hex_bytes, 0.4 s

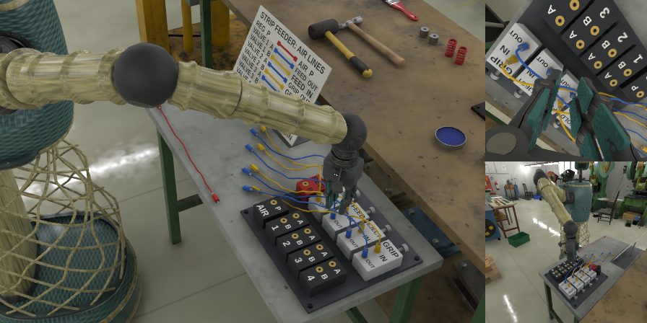R 241 1123 1050, 4 100 5, -83 0 55, 23. Base. Camera 2052, 0 69 73, 100 0 0

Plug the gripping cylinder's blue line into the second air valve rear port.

77EA517538B691AB9DCBB800800800
